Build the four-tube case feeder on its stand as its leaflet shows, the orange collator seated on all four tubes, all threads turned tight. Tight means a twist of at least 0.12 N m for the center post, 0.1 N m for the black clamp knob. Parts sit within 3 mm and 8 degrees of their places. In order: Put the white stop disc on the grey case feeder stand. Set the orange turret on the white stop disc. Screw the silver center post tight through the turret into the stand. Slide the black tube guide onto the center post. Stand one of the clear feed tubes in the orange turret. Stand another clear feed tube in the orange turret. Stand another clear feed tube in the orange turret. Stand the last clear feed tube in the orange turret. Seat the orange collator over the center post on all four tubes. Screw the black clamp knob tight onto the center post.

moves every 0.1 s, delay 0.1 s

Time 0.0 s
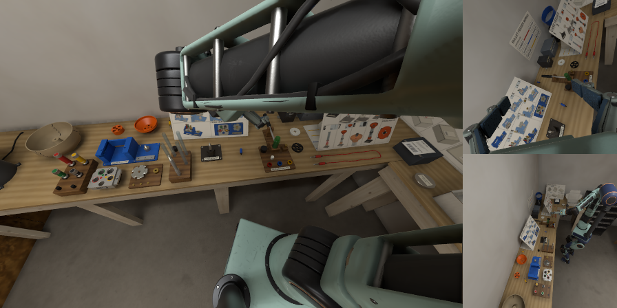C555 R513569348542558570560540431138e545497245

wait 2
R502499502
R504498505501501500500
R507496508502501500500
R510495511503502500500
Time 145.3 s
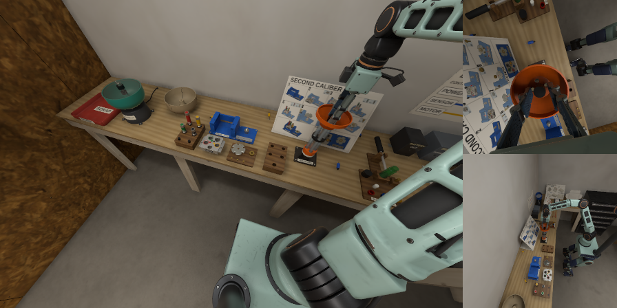C555 R597598363501600499479499402039e585515278

R501500500500446501500
R500500500500446501500
R499500500501445501500
R500500500501445500500
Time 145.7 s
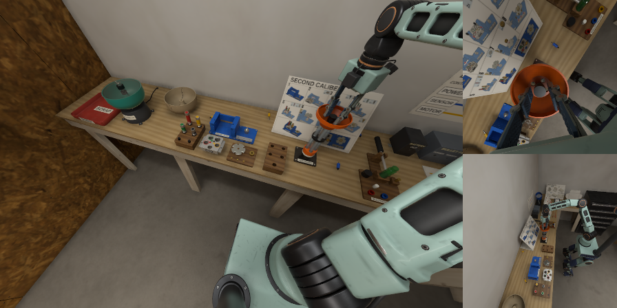C555 R597598363500600499557499418039e592519277

R500500500500449500477e517513498
R500500501500468500500
hold
hold
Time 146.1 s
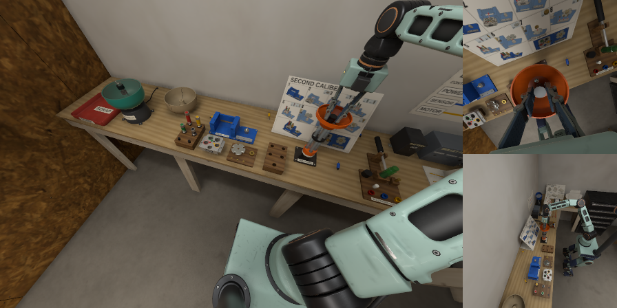C555 R597598363500600499589499455027e596522276

R499500500500500500500
hold
hold
hold
R500500500500523500500
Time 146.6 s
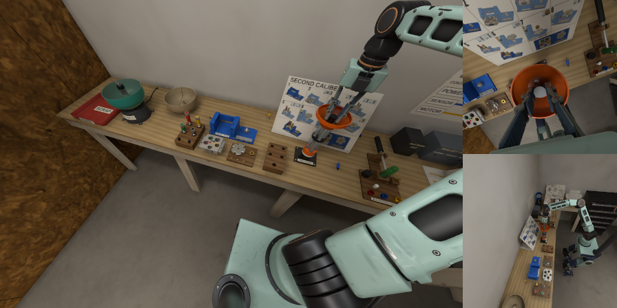C555 R597598363500600499589499455026e596522276

R500500500500546500500
R499500500500554500500
R499500500499556500500
R499500500499555500500
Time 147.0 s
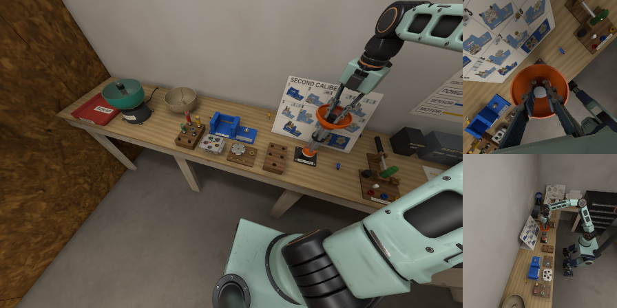C555 R597598363500600500545500410026e589517277

R499500500499555499500e486492503
R499500500499555499500
R499500500499554499500
R499500500499554499500
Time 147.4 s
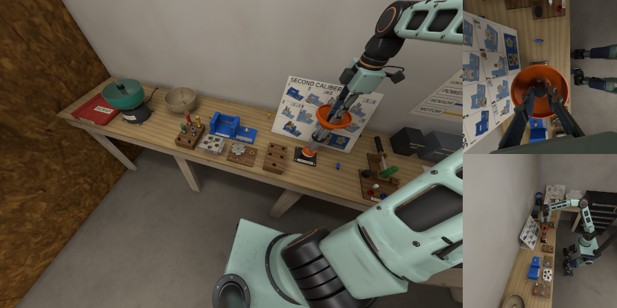C555 R597598363500600500464500407026e583514279

R499500500499555500500
R499500500499554500500
R499500500499555499500e490497504
R499500500499555500500
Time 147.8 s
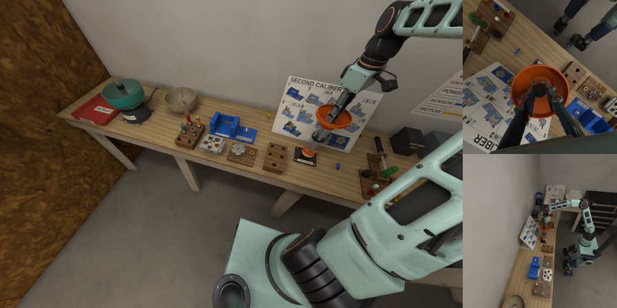C555 R597598363500600500407500464026e577511280

R500500500499555500500
R499501500499554499500
R499501500499555499500
R499501500500555499500
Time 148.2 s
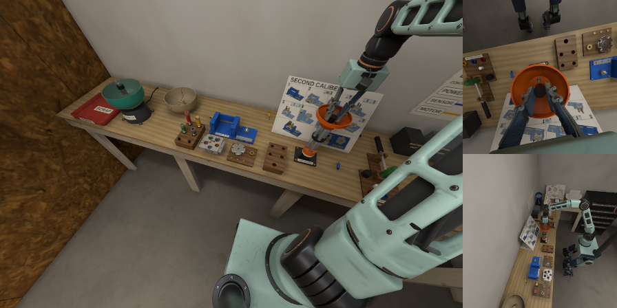C555 R597598364500600499410500544026e572510282

R499501500499555499500
R500501500499555499500e494499504
R499501500499555499500
R499501500499554499500
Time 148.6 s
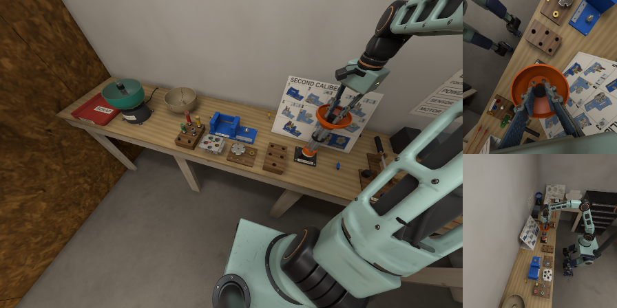C555 R597598364500600500472500596026e569509283

R499501500499555499500
R499501500499553499500
R499501500499554499500
R499501500499555499500
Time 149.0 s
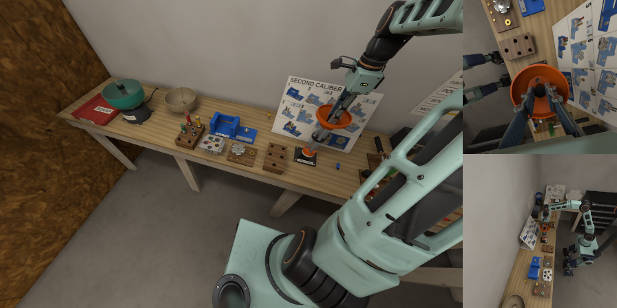C555 R597598364500600500552500586026e564508285

R499501500499554500500e495501504
R499501500499554500500
R499501500499552500513
R499501500499532500500
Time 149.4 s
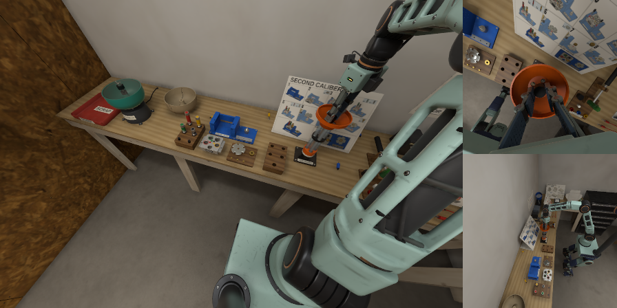C555 R597598364500600500598500520026e561508286

hold
hold
hold
R501500500500500500500
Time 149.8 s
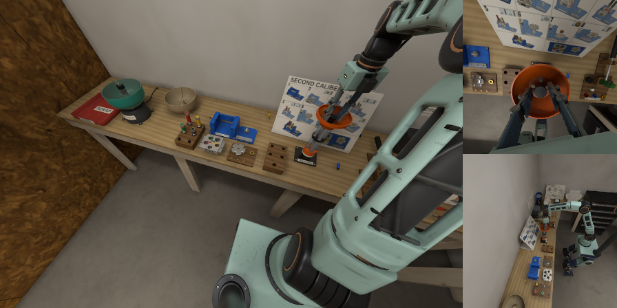C555 R597598364500600499600500502039e561508287

hold
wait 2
R500500500500477500500
R500500500500454500500
R500500499500446500500
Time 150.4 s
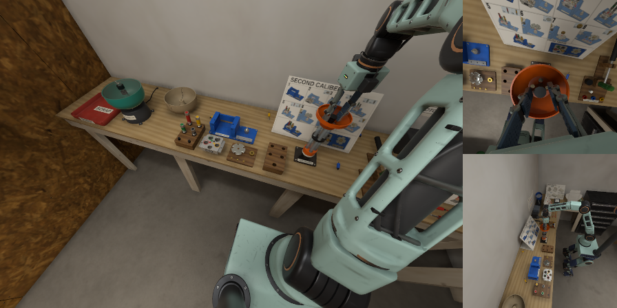C555 R597598364500600499597500526039e562508286

R500500500500446501500e510501496
R500500500500445501500
R500500500500446501500
R499500500500445501500
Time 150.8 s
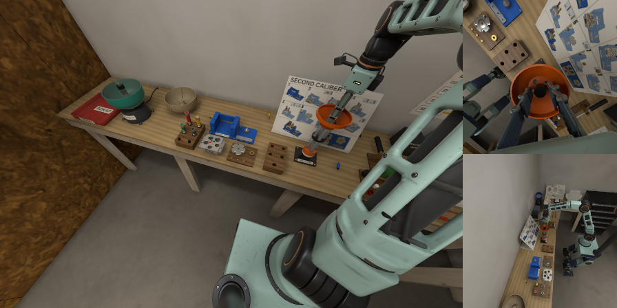C555 R597598363500600499547500588039e566508285

R500500500500445501500
R501500500500445500500
R500500500500445500500e511502496
R499500500500446501500
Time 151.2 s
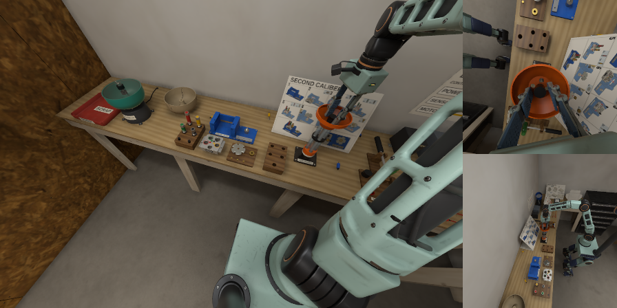C555 R597598363500600499467501594039e569509283

R501500500500445501500
R500500500500446501500
R500500500500445500500
R500500500500445500500
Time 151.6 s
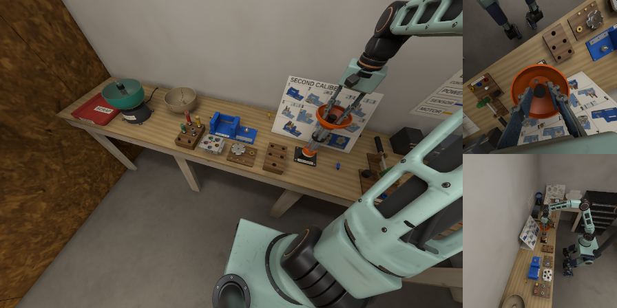C555 R597598363500600499408500540039e573510282

R500500500500445501500e513505496
R500500500500446501500
R501500500500446501500
R499500500500445500500
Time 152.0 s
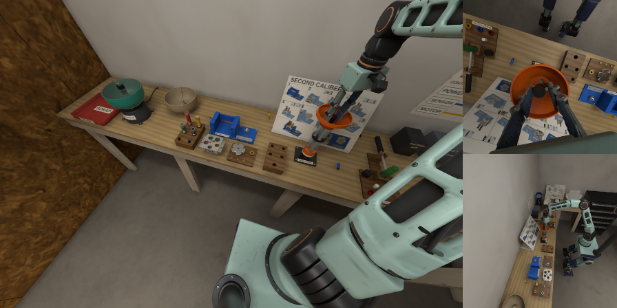C555 R597598363500600499409500459039e578512280

R500500500500445500500e515506496
R500500500500445501500
R501500500500446501500
R500500500500446500500
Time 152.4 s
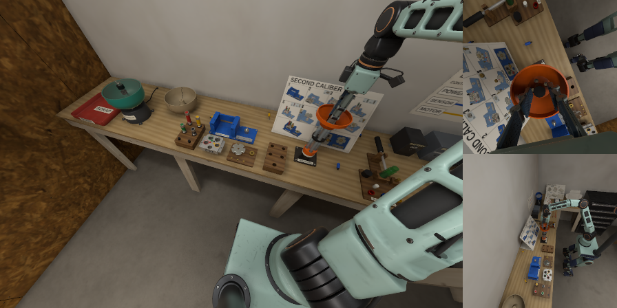C555 R597598363500600499469499405039e585515278

R500500500500446500500
R500500500500445501500e518511496
R500500500500446501500
R500500500500446501500
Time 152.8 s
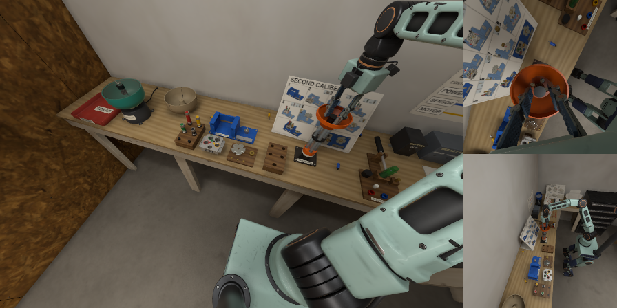C555 R597598363500600499550499413039e592519277

R499500500500450501477
R500500500500468500500
R501500500501488500500
hold
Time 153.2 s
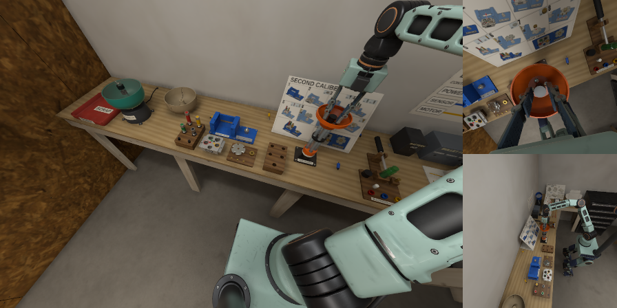C555 R597598363500600499589499455027e595522276

hold
hold
hold
hold
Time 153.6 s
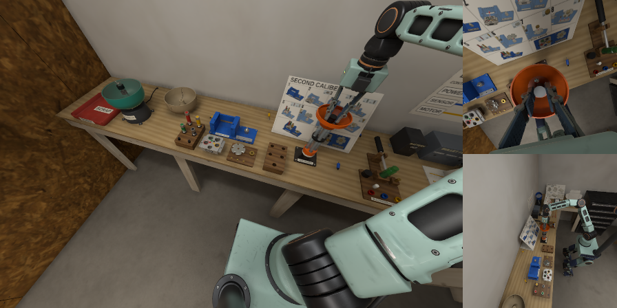C555 R597598363500600499589499455026e595522276

hold
hold
R499501500
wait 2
R499501500500523500500
R499501500500546500500e488491502
R499501500500554500500
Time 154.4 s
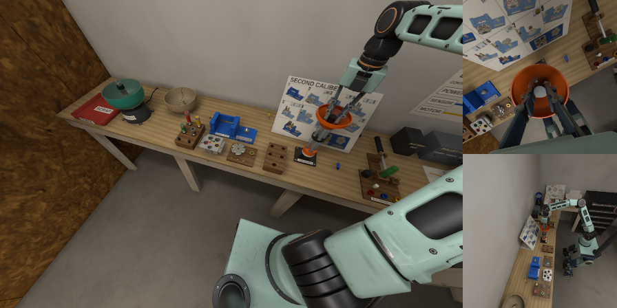C555 R597598363500600499569499428026e593520277

R499501500500554500500
R499501500499555500500
R499501500499554500500
R499501500499555499500e486492503
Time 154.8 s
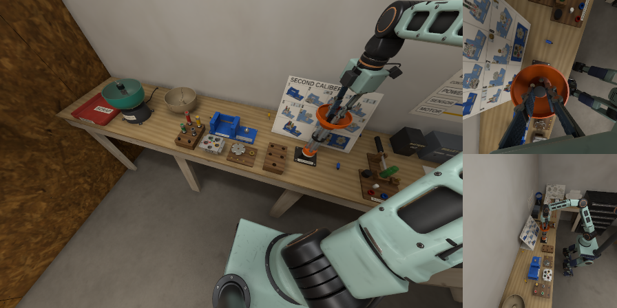C555 R597598363500600500494500400026e585515278

R499501500499555499500
R499501500499554500500
R499501500499555500500
R499501499499554499500
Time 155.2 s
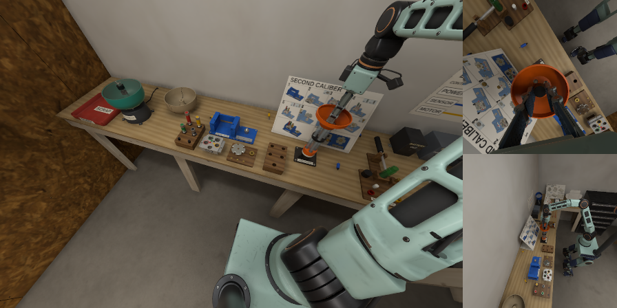C555 R597598364500600500423500437026e579512280

R499501499499555500500
R499502499499554500500e492498504
R499502499499555500500
R499502499499555500500
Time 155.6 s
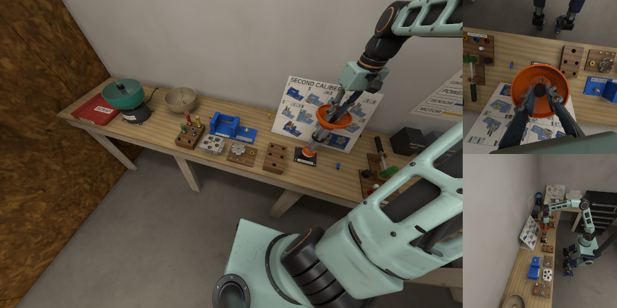C555 R597598364500600500401500515026e574510281

R498502499499554500500
R499502499499555500500
R498502499499555500500
R498502499499554500500e494500504
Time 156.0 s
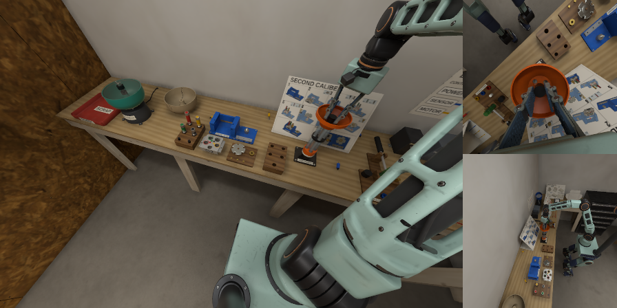C555 R597598364500600500444500583026e569509283

R498502499499555500500
R498502499499554500500
R498502500499555500500
R498502500499555500500
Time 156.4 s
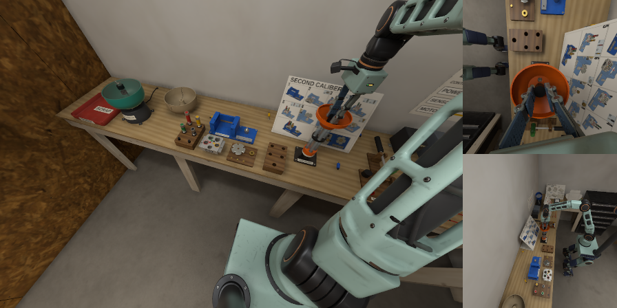C555 R597598363500600500523500597026e566508284

R498502500499555500500
R498502500499555500500
R498502500499554500500
R498502500499554500500e496501505
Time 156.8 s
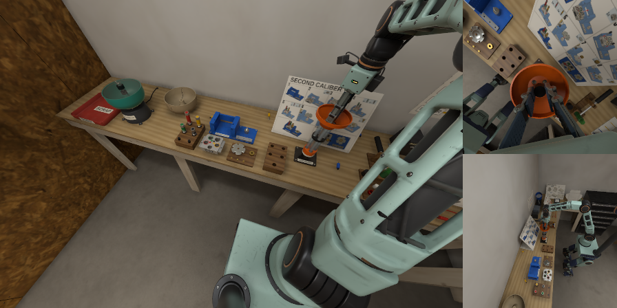C555 R597598363500600500588499548026e562508286

R498502500499550500513
R499502500499531500500
R499501500499511500500
hold
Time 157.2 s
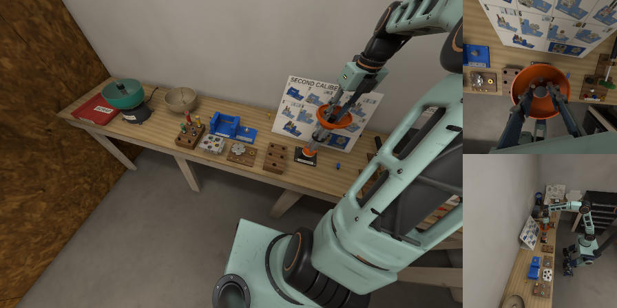C555 R597598363500600499600500501039e561508287

hold
hold
R500500500500477500500
R500500500500454501500
R500500500500445501500
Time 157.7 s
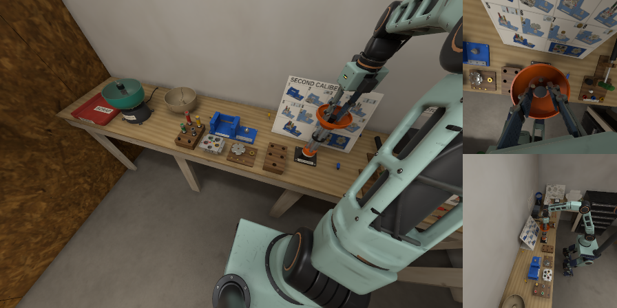C555 R597598363500600499597500525039e562508286

R500500500500445501500
R500500500500446500500
R500500500500446500500e511501496
R500501500500445501500
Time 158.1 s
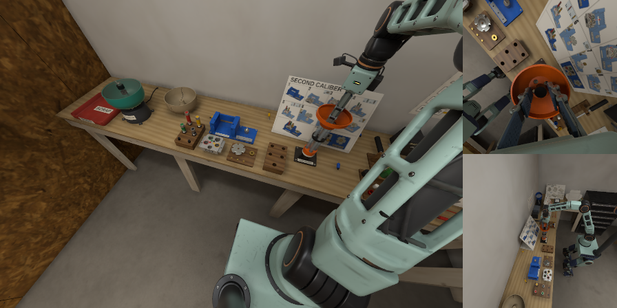C555 R597598363501600499547500588039e566508285

R501501500500446501500
R500500500500446501500
R500499500500446501500
R500500500500445501500
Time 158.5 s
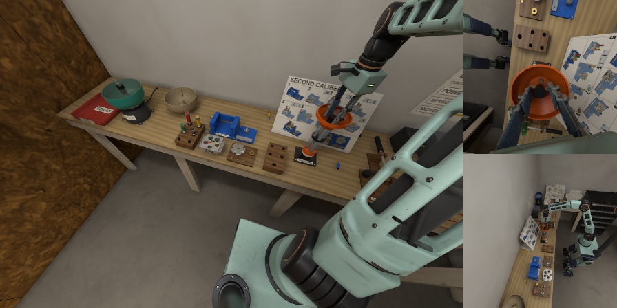C555 R597598363500600499467501594039e569509283

R500500500500445500500
R500500500500445500500
R500500500500445501500e513504496
R500500500500445501500
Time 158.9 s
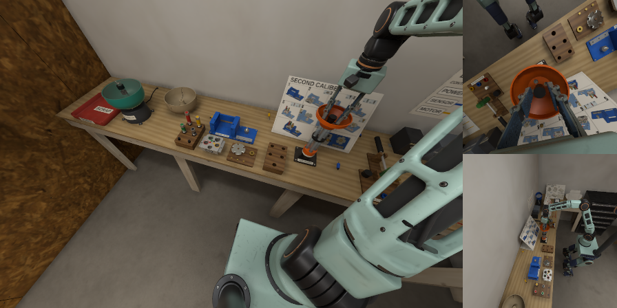C555 R597598363500600499408501540039e574510282

R501500500500445501500
R499500500500446500500
R500500500500446500500
R500500500500445501500e515506496
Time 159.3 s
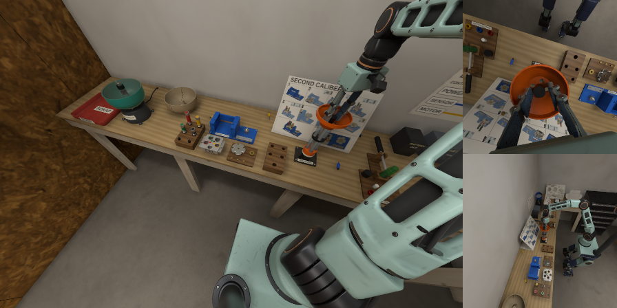C555 R597598363500600499409500458039e578512280

R500500500500446501500
R501500500500446500500
R499500500500445500500
R500500500500446501500e517509496
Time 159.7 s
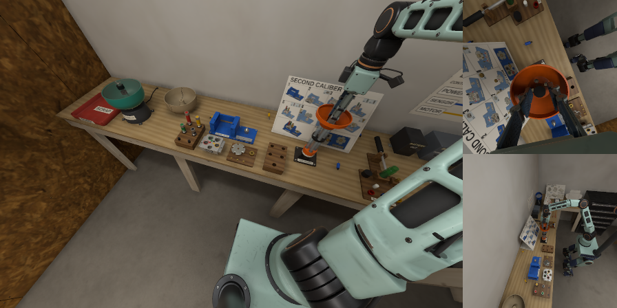C555 R597598363501600499469499405039e584514279

R500500500500446501500
R501500500500445501500
R500500500500445500500
R500501500501446500500e518512497
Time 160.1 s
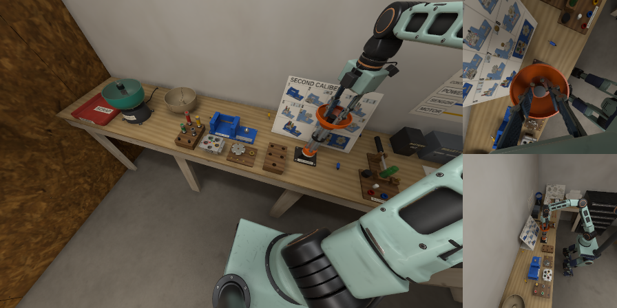C555 R597598363500600499550499413039e591519277

R499500500500450501477
R500500500500468501500
hold
R500500500500499500500
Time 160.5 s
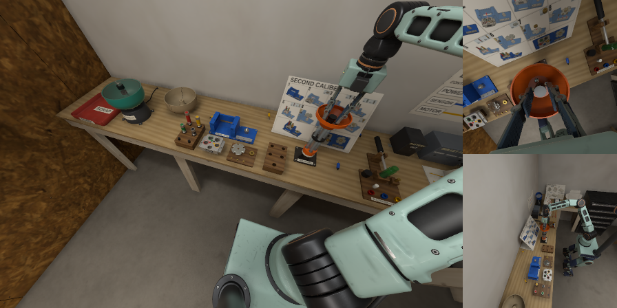C555 R597598363500600499589499455027e596522276

hold
hold
hold
hold
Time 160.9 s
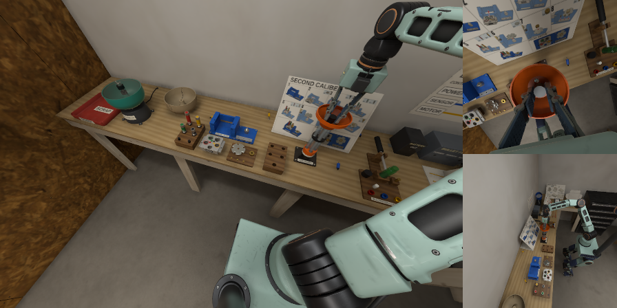C555 R597598363500600499589499455026e596522277

R499500500500523500500
R499500500500546500500
R499500500500554499500
R499501500500555499500
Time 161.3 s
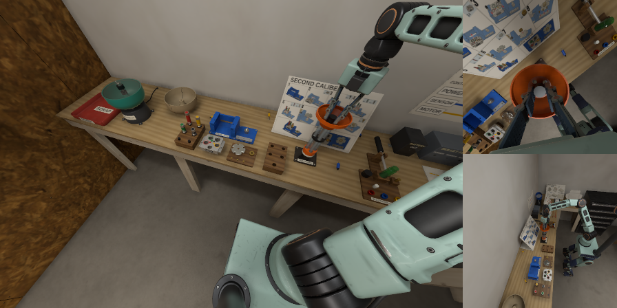C555 R597598363500600499553500415026e591518277

R499501500499554499500
R499501500499555499500e486493504
R499501500499555499500
R500501500499554499500
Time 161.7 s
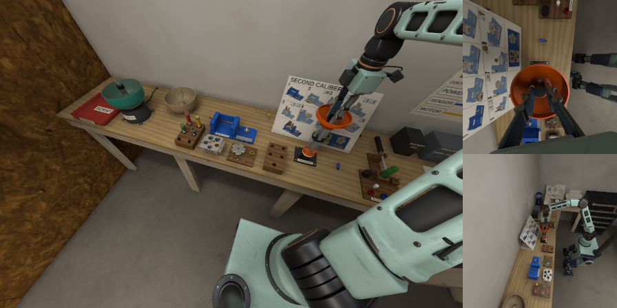C555 R597598364500600500475500403026e584514278

R499501500499556499500
R499501499499556500500
R499501499499556500500
R499501499499554500500e491497505
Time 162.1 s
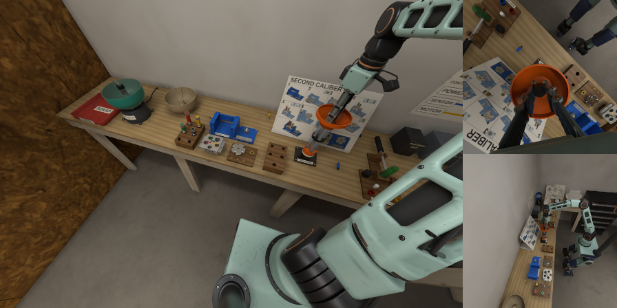C555 R597598364500600500411500455026e577511280

R499501499499553500500
R499501499499555500500
R499501499499555500500
R499501499499555500500
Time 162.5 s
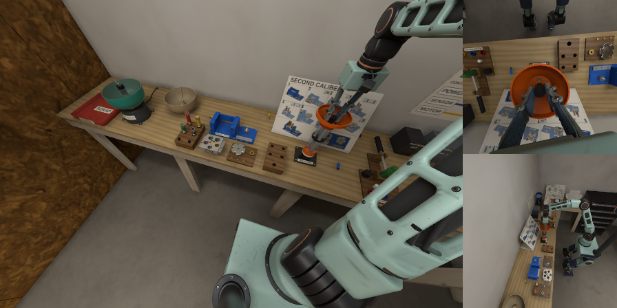C555 R597598364500600500406500534026e573510281

R498501499499555500500
R498501499499556500500
R498501499499555500500e495500504
R498501499499554500500
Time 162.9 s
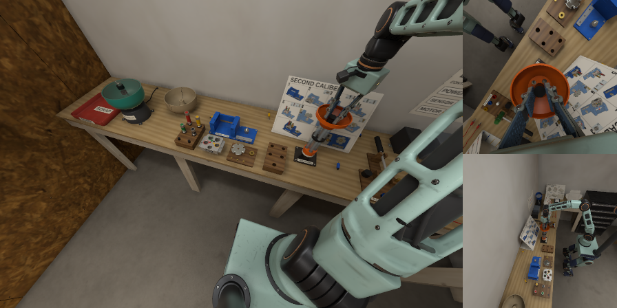C555 R597598363500600500462500593026e569509283

R498501499499555500500
R498501500499555500500
R498501500499554500500
R498501500499555500500
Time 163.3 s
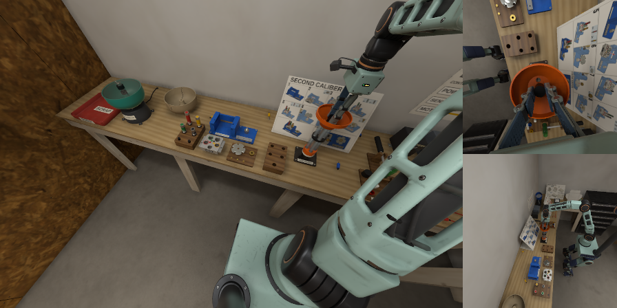C555 R597598363500600500543500590026e565508285

R498501500499554500500
R498501500499554500500
R498501500499555500500e495500504
R498501500499551500513
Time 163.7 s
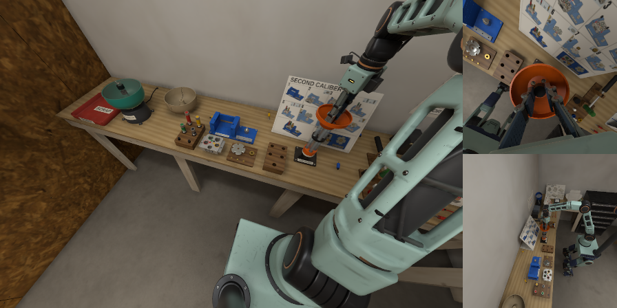C555 R597598363500600500596500529026e562508286

R498501500499531500500
R499501500499511500500
hold
hold
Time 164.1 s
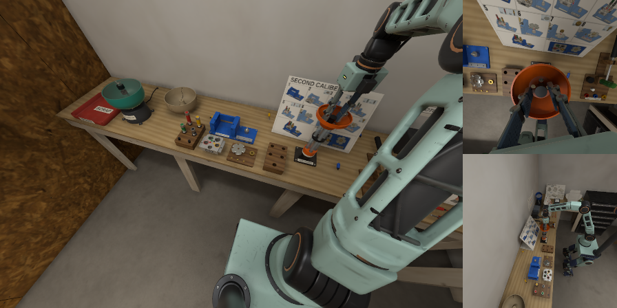C555 R597599363500600499600500501039e561508287

hold
R500500500500479500500
R500500500500458500500
R501500500500449500500
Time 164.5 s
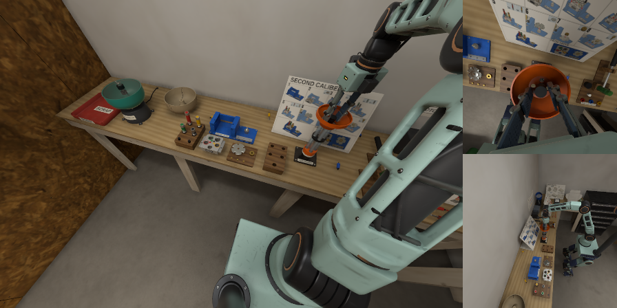C555 R597599363500600499595500531039e562508286

R500500500500449501500
R500500500500449501500
R500500500500449501500e510501496
R500500500500450501500
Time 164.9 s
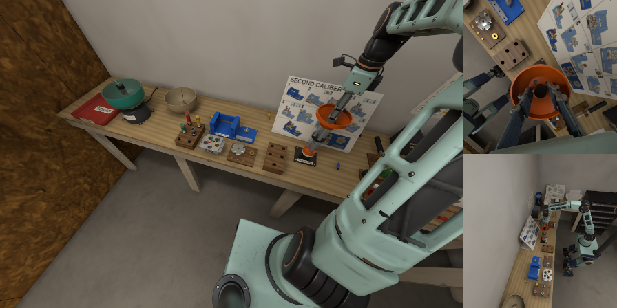C555 R597599363500600499546501589039e565508285

R501500500500450500500
R500500500500449500500
R500500500500450501500
R501500500500451501500
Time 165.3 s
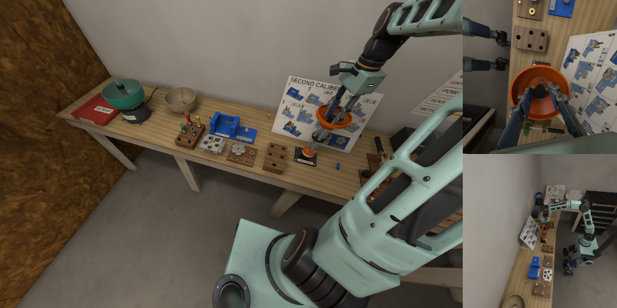C555 R597599363500600499473501596039e568509284

R500500500500450501500e511503496
R499500500500450500500
R500500500500450500500
R500500500500450501500
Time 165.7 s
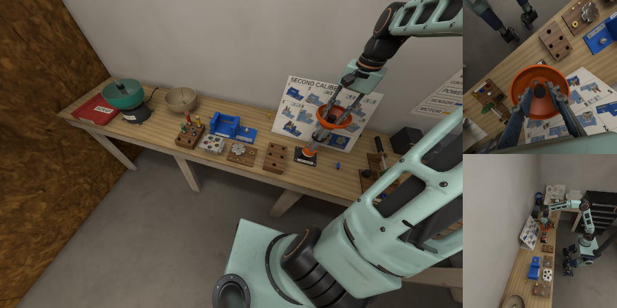C555 R597599363501600499414501551039e572510282

R500500500500450501500
R501500500500450500500
R500500500500450500500e513504496
R500501500500449501500
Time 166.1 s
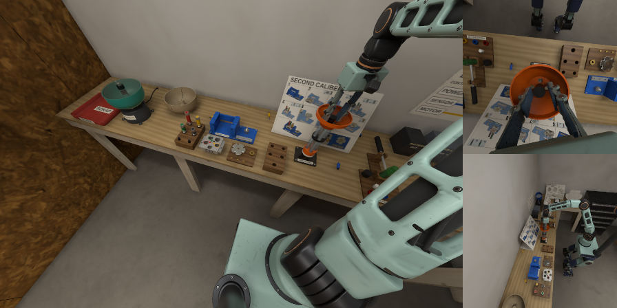C555 R597599363500600499403500477039e577511281

R501500500500454501477
R500500500500471500500
R499500500500490500500
hold
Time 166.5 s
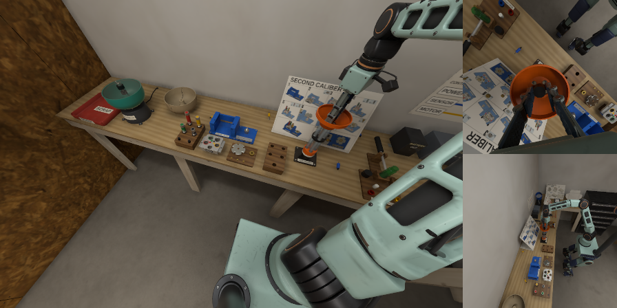C555 R597599363500600499422500437027e580512280

hold
hold
hold
hold
R499500500500521500500
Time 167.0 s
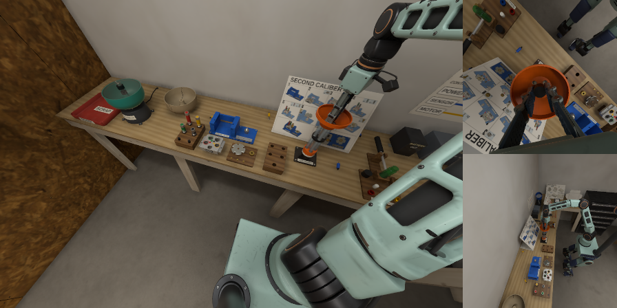C555 R597599363500600499422500437026e580512280

R499500500500542500500
R499500500500550500500
R499500500500551499500
R499500500499550499500
